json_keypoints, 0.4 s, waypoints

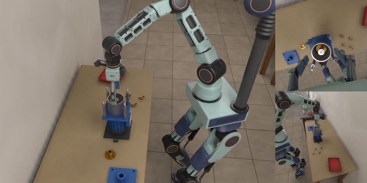R 490 -71 264, 0 0 -100, -34 -94 0, 104. Base. Camera 649 969 1212, -19 -72 -66, -97 25 0
{"arm": {"points": [490.7, -71.4, 383.8, 511.2, -13.0, 263.7, 469.2, -130.0, 263.9]}, "base": [0.0, 0.0, 0.000]}

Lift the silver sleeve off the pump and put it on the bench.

{"arm": {"points": [491.0, -70.6, 346.2, 505.2, -29.0, 225.8, 474.6, -113.9, 226.7]}, "base": [0.0, 0.2, 0.000]}
